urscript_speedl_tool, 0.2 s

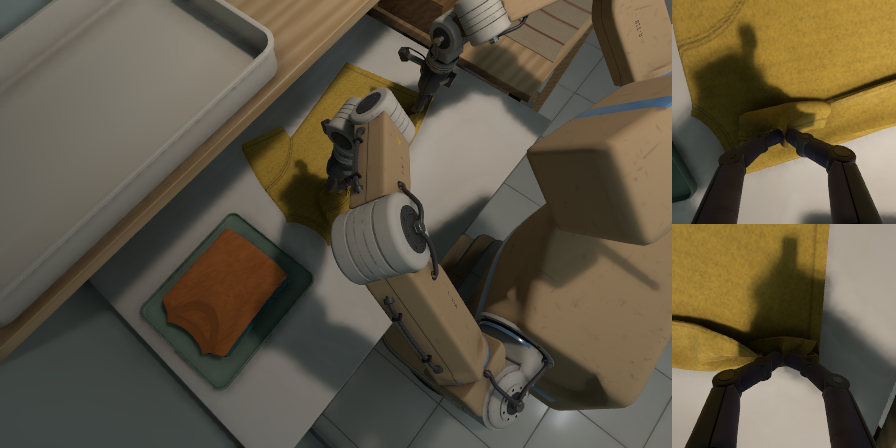R 151 795 596, -11 99 6, 53 0 85, 0, tips 0 -9 144, 0 7 144. L -28 775 386, -9 99 6, 83 4 56, 0, tips 0 9 143, 0 -7 144. Base. Camera 826, -6 93 35, 100 6 0

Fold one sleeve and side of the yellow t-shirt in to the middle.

speedl(in_tool([-0.007, -0.004, -0.020, 0.00, 0.00, 0.00]), a=5) # right
rq_move(254) # right
set_thumb([0.000, 0.000, 0.000]) # right
set_index([0.000, 0.000, 0.000]) # right
speedl(in_tool([-0.017, 0.006, -0.072, 0.03, -0.01, -0.22]), a=5) # left
rq_move(255) # left
set_thumb([0.000, 0.000, 0.000]) # left
set_index([0.000, 0.000, 0.000]) # left
set_base([0.000, 0.000, 0.00])
